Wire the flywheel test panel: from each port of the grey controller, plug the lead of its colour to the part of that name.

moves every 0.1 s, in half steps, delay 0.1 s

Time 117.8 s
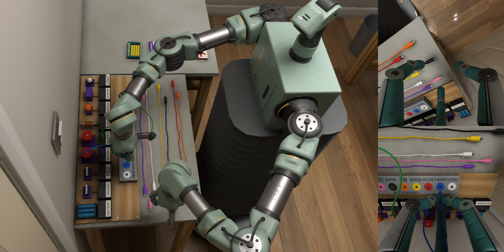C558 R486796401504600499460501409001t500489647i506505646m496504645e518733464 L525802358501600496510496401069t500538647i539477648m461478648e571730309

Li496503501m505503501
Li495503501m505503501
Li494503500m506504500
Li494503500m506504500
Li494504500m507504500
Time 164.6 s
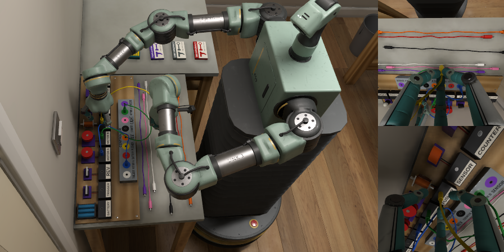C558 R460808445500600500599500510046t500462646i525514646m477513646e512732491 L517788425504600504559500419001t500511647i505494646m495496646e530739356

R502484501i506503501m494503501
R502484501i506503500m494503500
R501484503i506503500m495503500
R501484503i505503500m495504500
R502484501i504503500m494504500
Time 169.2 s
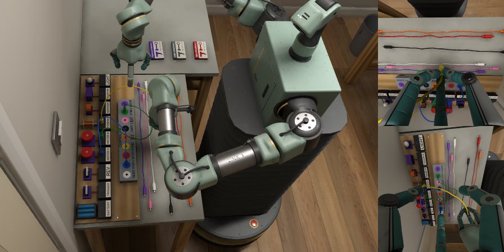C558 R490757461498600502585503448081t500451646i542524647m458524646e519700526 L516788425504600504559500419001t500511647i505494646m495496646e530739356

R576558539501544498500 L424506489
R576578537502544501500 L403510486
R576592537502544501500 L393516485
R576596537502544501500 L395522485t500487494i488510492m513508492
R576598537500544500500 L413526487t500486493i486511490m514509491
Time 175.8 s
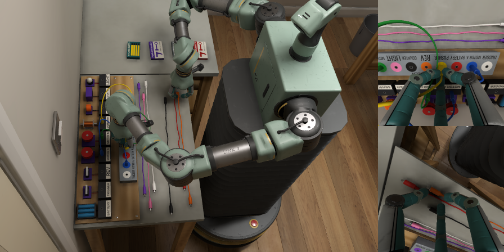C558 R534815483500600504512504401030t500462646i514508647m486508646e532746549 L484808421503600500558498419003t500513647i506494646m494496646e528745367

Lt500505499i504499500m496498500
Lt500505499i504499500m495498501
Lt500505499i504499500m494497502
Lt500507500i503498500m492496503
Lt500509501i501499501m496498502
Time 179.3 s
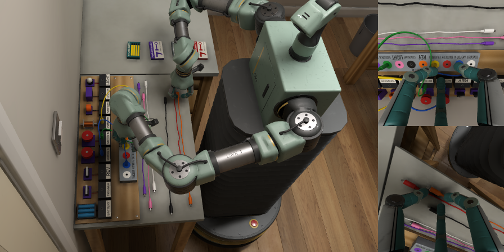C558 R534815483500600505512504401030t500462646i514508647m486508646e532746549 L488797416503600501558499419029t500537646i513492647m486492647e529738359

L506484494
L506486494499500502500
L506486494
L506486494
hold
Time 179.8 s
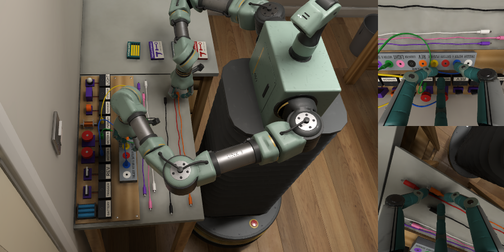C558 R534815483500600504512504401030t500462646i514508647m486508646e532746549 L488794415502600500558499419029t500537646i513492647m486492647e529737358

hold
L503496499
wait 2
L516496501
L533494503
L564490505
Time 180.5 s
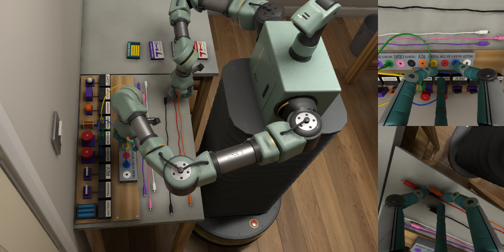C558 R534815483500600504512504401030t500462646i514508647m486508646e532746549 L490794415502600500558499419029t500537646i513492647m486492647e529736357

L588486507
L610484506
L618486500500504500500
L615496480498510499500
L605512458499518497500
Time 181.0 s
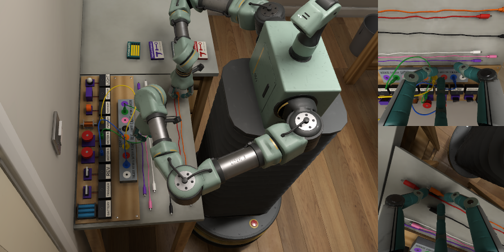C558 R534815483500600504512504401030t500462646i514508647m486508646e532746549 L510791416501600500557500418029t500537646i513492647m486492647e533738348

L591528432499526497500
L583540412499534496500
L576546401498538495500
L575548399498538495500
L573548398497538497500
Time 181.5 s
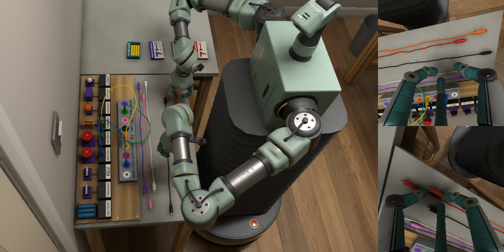C558 R534815483500600504512504401030t500462646i514508647m486508646e532746549 L529799399503600498537497407029t500537646i513492647m486492647e547742330

L572548402499538497500
L563550414497534501500
L554552430497528501500
L536546451497518503500
L522536472499510504500
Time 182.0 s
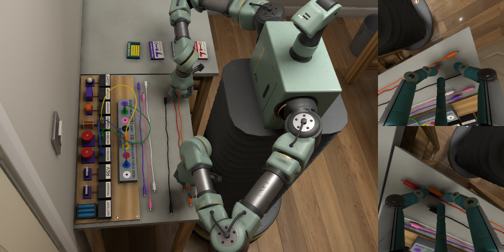C558 R534815483500600505512505401030t500462646i514508647m486508646e532746549 L544812378502600496511496401029t500538646i513492647m486492647e565743315

L510520489
L505510498499502502500
hold
hold
hold
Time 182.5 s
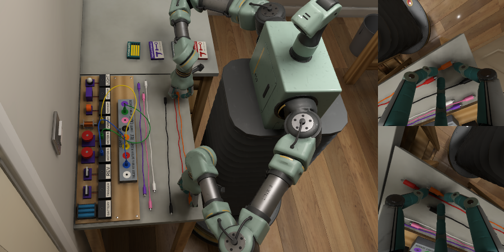C558 R534815483500600505512505401030t500462646i514508647m486508646e532746549 L545815377500600496509496400029t500538646i513492647m486492647e567745314

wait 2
R501504503499500502500
R501512503
R501520503
R501522503
R500520500
R502514501
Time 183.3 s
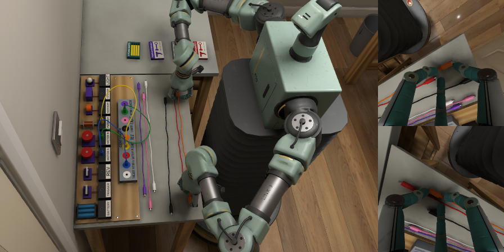C558 R533818483500600504512504401030t500462646i514508647m486508646e533748550 L545815377500600496509496401029t500538646i513492647m486492647e567745314

R502510501
R501506503
hold
hold
R502500501
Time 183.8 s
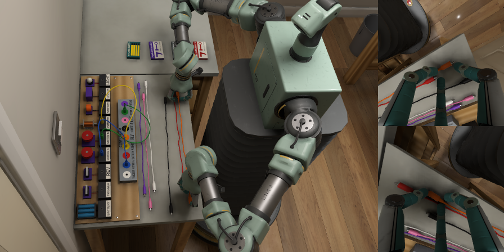C558 R533821483499600504512505401030t500462646i514508647m486508646e533749550 L545815377500600496509496401029t500538646i513492647m486492647e567745314

hold
hold
hold
R501498503
hold
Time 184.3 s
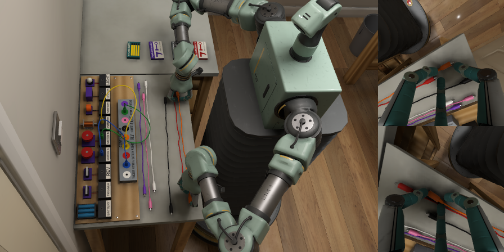C558 R533821483499600505512505401030t500462646i514508647m486508646e533749550 L545815377500600496509496401029t500538646i513492647m486492647e567745314

hold
hold
hold
hold
R503500503
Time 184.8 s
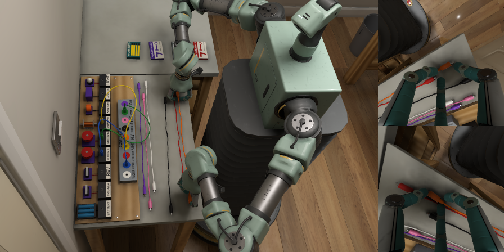C558 R533821483499600504512504401030t500462646i514508647m486508646e533749550 L545815377500600496509496401029t500538646i513492647m486492647e567745314

hold
hold
hold
hold
hold
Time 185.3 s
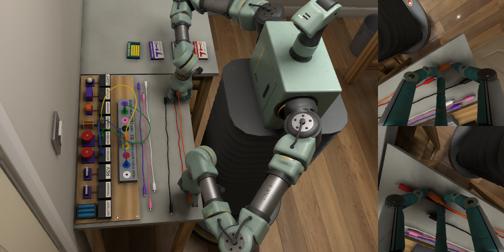C558 R533821484499600504512504401030t500462646i514508647m486508646e533749550 L545815377500600496509496401029t500538646i513492647m486492647e567745314

hold
Ri496498500m503498500
hold
Ri496498500m503498500
Rm504498500
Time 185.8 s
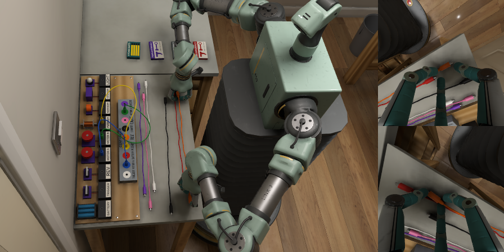C558 R533821484499600504512504401026t500462646i510506647m489507647e533749550 L545815377500600496509496401029t500538646i513492647m486492647e567745314

Ri498499500m503498500
hold
hold
hold
hold
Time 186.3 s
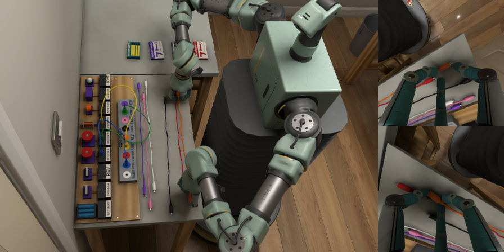C558 R533821484499600504512504401023t500462646i509505647m491506647e533749550 L545815377500600496509496401029t500538646i513492647m486492647e567745314

R502498501508502503500m502498499
R503494499518502504500m503498499
R501490496530500504500e447482427
R500488494539500505500
R501488492545500505500m501499499
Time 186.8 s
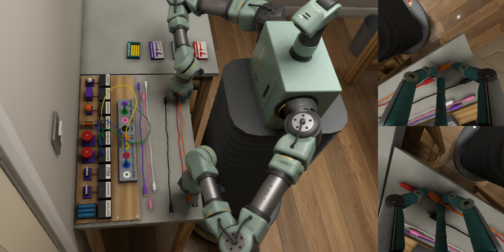C558 R533820484497598519511520403022t500462647i509505647m492504647e526747540 L545815377500600495509495401029t500538646i513492647m486492647e567745314

R503490492547500505500i498499499m500500499
R504492493547500505500m499500499
R504494495547500505500i498499498m498501500
R504496495546500507500i499500499
R502496494546500507500i501501500m500501501
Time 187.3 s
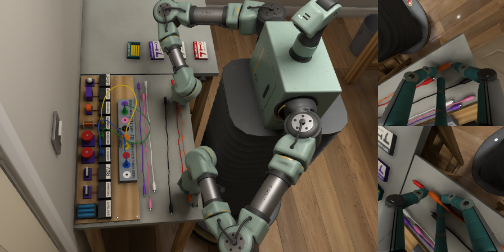C558 R533818483494585553510553416022t500462647i507504645m491505646e516744514 L545815377500600496509496401029t500538646i513492647m486492647e567745314

R502496494539500505500i501501501
Rm501500500
R502498501508500501500
hold
hold
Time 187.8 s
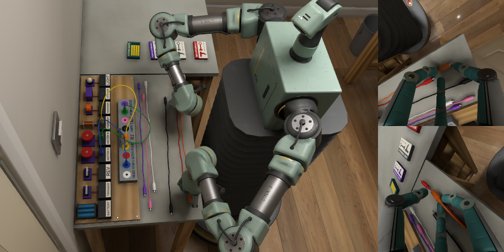C558 R533818483492574567508567426023t500462647i508505646m491505646e514744502 L545815377500600496509496401029t500538646i513492647m486492647e567745314

R502498501510500501500
R503498499520500503500
R503496499527500503500
R503496499525500502500
R502498501516500501500
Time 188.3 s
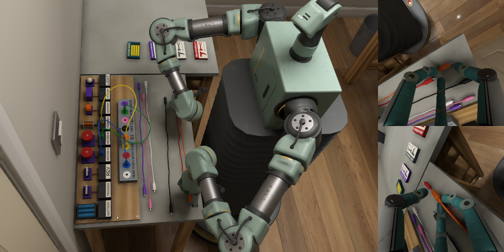C558 R534817482491564576507577436023t500462647i508505647m491505646e514744493 L545815377500600496509496400029t500538646i513492647m486492647e567745314

hold
R501498503
hold
hold
Rt500506500i497498499m503498499
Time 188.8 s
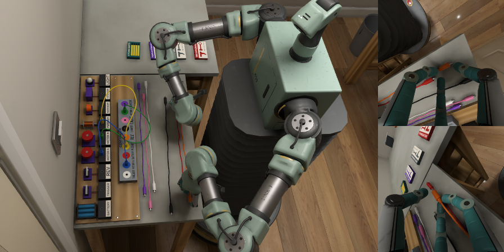C558 R533817483491562578507579439022t500463647i508505646m491505646e514744491 L545815377500600496509496400029t500538646i513492647m486492647e567745314

Rt500504502
Rt500504502m503498499
Rt500504502i498499499m503498499
Rt500504501m502499499
Rt500504502
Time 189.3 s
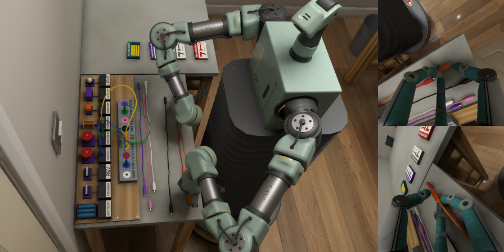C558 R533817482491562578507579439013t500470649i506503646m495503645e514744491 L545815377500600496509496401029t500538646i513492647m486492647e567745314

Rt500505501
Rt500507500
Rt500509499
Rt500509499
Rt500509498
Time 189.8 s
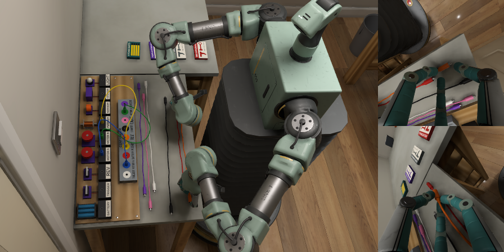C558 R533817482491562578507579439007t500479650i506504646m494503645e514744491 L545815377500600496509496400029t500538646i513492647m486492647e567745314

Rt500510497
Rt500512496
Rt500507497i501499500m499500500
R502494501496500501500t500509495i494494496m506495496
R503488497492500499500t500512494i487490491m513491491
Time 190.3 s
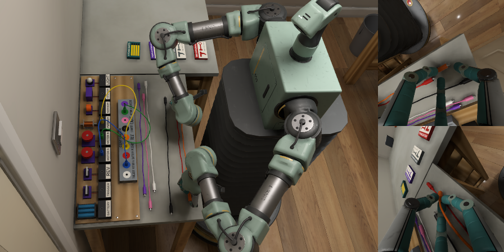C558 R534817482491562578507578438003t500487647i506505646m494505646e514744491 L545815377500600496509496400029t500538646i513492647m486492647e567745314

R503476492482500498500t500513494i483489488m516490489
R503468486472500497500t500514493i486490490m513491491
R501466485461500495500
R499470485457500496500
R496474486455500495500 L502498507
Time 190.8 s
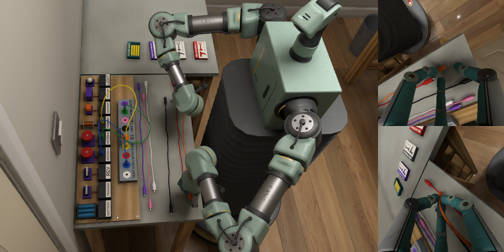C558 R533811478493580559509560420001t500488647i505505646m495504645e513740502 L545815377500600496509496400029t500538646i513492647m486492647e567745314

R496478486453500495500 L501498509
R496482488453500495500 L501498511
R496484488453500495500 L500496513
R496484488453500495500 L499496515
R495484490453500495500 L500496513
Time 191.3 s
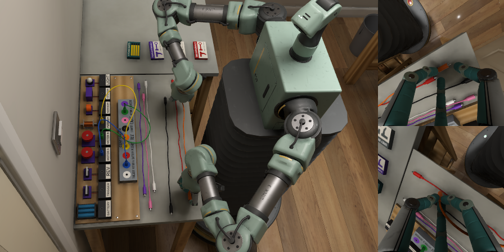C558 R532808474497596527511527404001t500488647i505505646m495504645e517741523 L544815379501600496509496401029t500538646i513492647m486492647e565745315

R495486490456500493500 L501498511
R497488490460500495500 L502498507
R498490493468500495500
R499492496477500499500
R499494497487500500500
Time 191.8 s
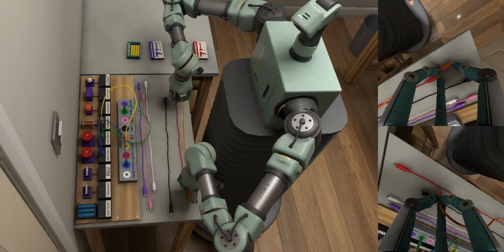C558 R531807472500600503512503401001t500488647i505505646m495504645e525745540 L544815380500600496509495401029t500538646i513492647m486492647e564746316

hold
hold
hold
hold
L501498503
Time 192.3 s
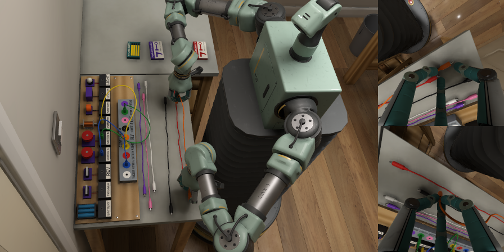C558 R531806471500600500512500401001t500488647i505505646m495504645e526746541 L544815380500600496509496401029t500538646i513492647m486492647e564746316

L501504504
L501510504
L501518504
L501522504
L501520504500498500500
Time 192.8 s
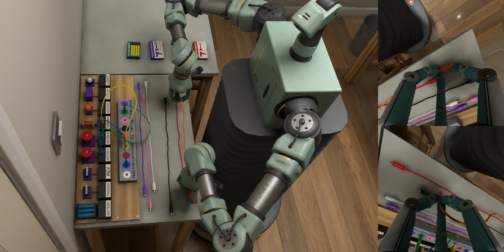C558 R531806471500600500512501401001t500488647i505505646m495504645e526746541 L544819381500600496509496400029t500538646i513492647m486492647e564748317

L501514503
L502510501
L503506499
hold
L502502501
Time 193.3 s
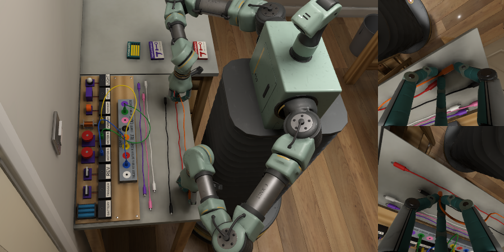C558 R531806471500600500512501401001t500488647i505505646m495504645e526746541 L544820381501600495510495401029t500538646i513492647m487493646e564749317

hold
hold
hold
L503500499
L503500497
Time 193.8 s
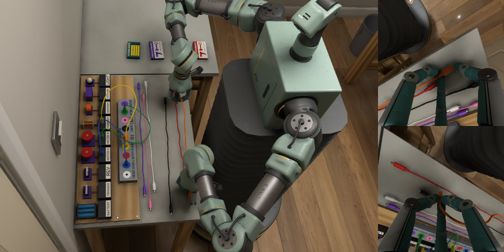C558 R531806471500600500512501401001t500488647i505505646m495504645e526746541 L544821381501600495510495401029t500538646i513492647m487493646e564749318

hold
hold
hold
L502498501
hold
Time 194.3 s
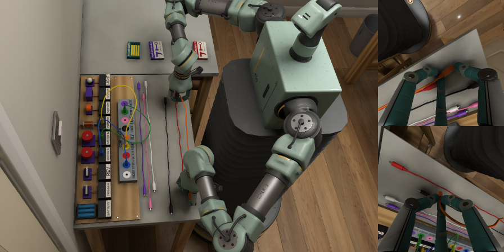C558 R531806471500600500512501401001t500488647i505505646m495504645e526746541 L544821380501600495510495401029t500538646i513492647m487493646e565749317

hold
Li497503500m504502500
hold
Li496502500
Li497501500m502501500
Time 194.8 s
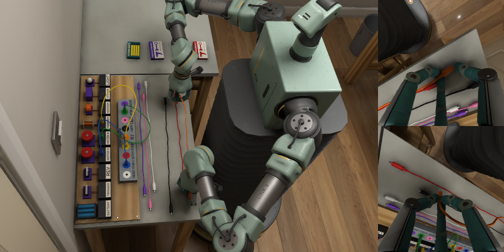C558 R531806471500600500512501401001t500488647i505505646m495504645e526746541 L544821380501600495510495401025t500538646i510494647m490494646e565749317

hold
hold
hold
hold
hold
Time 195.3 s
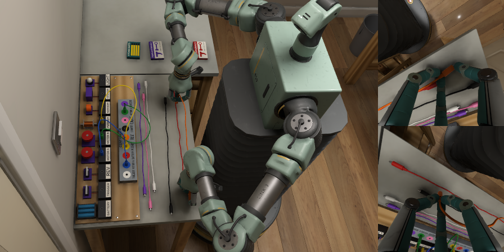C558 R531806471500600500512501401001t500488647i505505646m495504645e526746541 L544821380501600495510495401023t500538646i509495647m491495646e565749317

R501498511
R499498521
R498498529 L501498503497500501500
R498498529 L501496503496500501500
R499498521 L501494504485500499500
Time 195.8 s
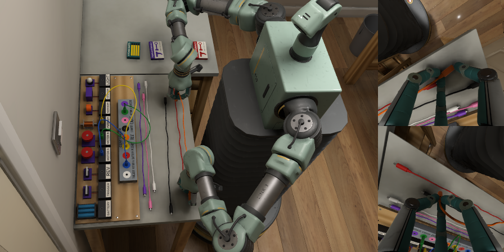C558 R531806475500600501512501401001t500488647i505505646m495504645e528745545 L544821380500600494510494401023t500538646i509495647m491495646e564749318

L502492505475500498500
L502488507465500497500
L502488507460500495500
L500488506457500496500
L500492506455500495500
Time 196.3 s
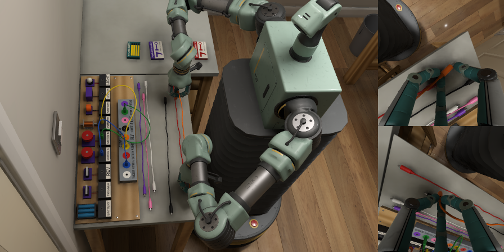C558 R530806477500600501512501401001t500488647i505505646m495504645e529745546 L544819381503595470509470405023t500538646i509495647m491495646e549748330

L502494507455500495500e416476598
L502496507455500495500
L500496506457500496500e432478606
L500496506457500496500
L502496507457500496500
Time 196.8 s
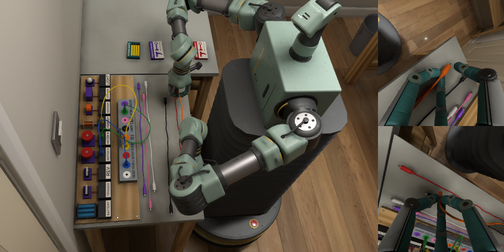C558 R530806477500600500512501401001t500488647i505505646m495504645e529745546 L544818381506578437508437423023t500538646i509495647m491495646e533744353

L502496505457500496500e460492605
L502498505463500496500
L501498503473500497500
L502498501485500499500
hold
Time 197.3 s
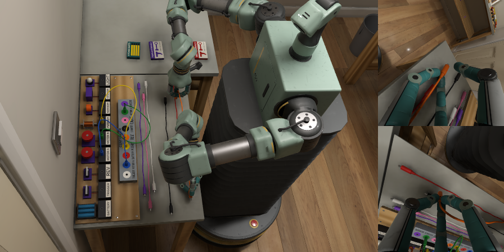C558 R530806477500600500512500401001t500488647i505505646m495504645e529745546 L544817382508561421506421439023t500538646i509495647m491495646e527743370

hold
hold
hold
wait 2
Lt500496503i497502499m504502499
hold
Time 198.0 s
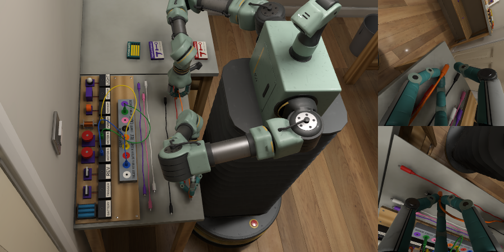C558 R530806477500600500512500401001t500488647i505505646m495504645e529745546 L544817382508561421506421439019t500536648i508495646m492496646e527743371

Lt500496502
Lt500496502i498501499
Lt500494501
Lt500493500
Lt500491499
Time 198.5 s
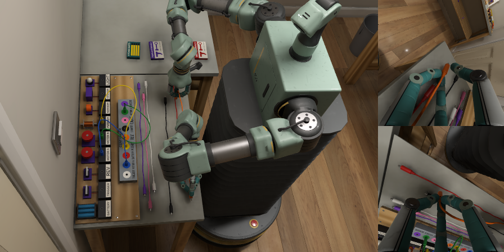C558 R530806477500600500512500401001t500488647i505505646m495504645e529745546 L544817382508561421506421439011t500527650i506497646m495497646e527743371

Lt500491499
Lt500491499
Lt500491498
Lt500490497
Lt500489496i499502499m500502499
